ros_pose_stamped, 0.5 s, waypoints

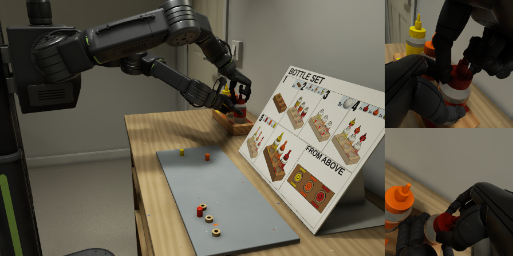R 661 -154 119, 1 1 -100, 92 -40 0, 15, tips 10 20 104, 14 57 105, 6 38 53, -9 36 47, -18 35 43. L 658 -156 79, 73 -38 -57, -46 -89 0, 38, tips 13 -15 104, 21 -64 105, 6 -66 105, -8 -36 47, -18 -35 42. Base. Camera 3 -1088 406, 42 85 -33, 89 -45 0
right_pose: {position: {x: 0.6607, y: -0.1537, z: 0.1191}, orientation: {x: -0.837, y: -0.547, z: -0.004, w: 0.001}}
right_gripper: {position: 0.0154}
right_thumb: {thumb_x: 0.0103, thumb_y: 0.0199, thumb_z: 0.1041}
right_index: {index_x: 0.0139, index_y: 0.0574, index_z: 0.1046}
right_middle: {middle_x: 0.0056, middle_y: 0.0383, middle_z: 0.0534}
right_ring: {ring_x: -0.0087, ring_y: 0.0361, ring_z: 0.0470}
right_little: {little_x: -0.0181, little_y: 0.0347, little_z: 0.0428}
left_pose: {position: {x: 0.6581, y: -0.1564, z: 0.0795}, orientation: {x: 0.860, y: -0.212, z: 0.450, w: 0.111}}
left_gripper: {position: 0.0376}
left_thumb: {thumb_x: 0.0131, thumb_y: -0.0147, thumb_z: 0.1042}
left_index: {index_x: 0.0209, index_y: -0.0643, index_z: 0.1054}
left_middle: {middle_x: 0.0059, middle_y: -0.0656, middle_z: 0.1055}
left_ring: {ring_x: -0.0082, ring_y: -0.0359, ring_z: 0.0469}
left_little: {little_x: -0.0185, little_y: -0.0351, little_z: 0.0424}
base: {forward: 0.0000, left: 0.0000, turn_left: 0.000}

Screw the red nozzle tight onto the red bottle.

right_pose: {position: {x: 0.6624, y: -0.1529, z: 0.1191}, orientation: {x: -0.891, y: -0.455, z: -0.003, w: 0.002}}
right_gripper: {position: 0.0003}
right_thumb: {thumb_x: 0.0248, thumb_y: 0.0608, thumb_z: 0.0821}
right_index: {index_x: 0.0201, index_y: 0.0213, index_z: 0.0847}
right_middle: {middle_x: 0.0058, middle_y: 0.0381, middle_z: 0.0528}
right_ring: {ring_x: -0.0090, ring_y: 0.0356, ring_z: 0.0466}
right_little: {little_x: -0.0174, little_y: 0.0339, little_z: 0.0434}
left_pose: {position: {x: 0.6580, y: -0.1571, z: 0.0773}, orientation: {x: 0.861, y: -0.210, z: 0.450, w: 0.109}}
left_gripper: {position: 0.0229}
left_thumb: {thumb_x: 0.0163, thumb_y: -0.0537, thumb_z: 0.0883}
left_index: {index_x: 0.0174, index_y: -0.0419, index_z: 0.0986}
left_middle: {middle_x: 0.0050, middle_y: -0.0432, middle_z: 0.0982}
left_ring: {ring_x: -0.0082, ring_y: -0.0360, ring_z: 0.0469}
left_little: {little_x: -0.0182, little_y: -0.0352, little_z: 0.0424}
base: {forward: 0.0000, left: -0.0001, turn_left: 0.000}
